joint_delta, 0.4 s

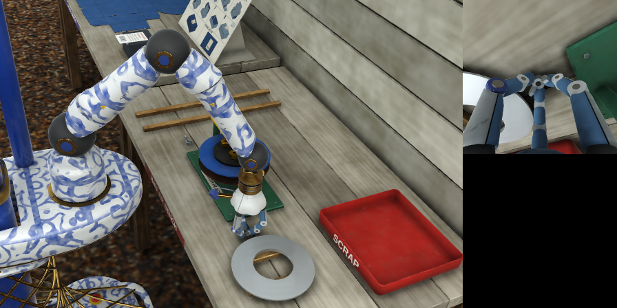R joints 26 38 -4 109 5 33 -64, 447 -216 15, 0 0 -100, 86 51 0, 14, tips 0 -17 147, 10 9 147, -13 7 146. Torso joints 495. Base. Camera -60 -1129 1063, 35 71 -61, 91 -40 6

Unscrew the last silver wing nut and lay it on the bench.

R500500500500500499500506t500497500i503501500m497502500 B500500500
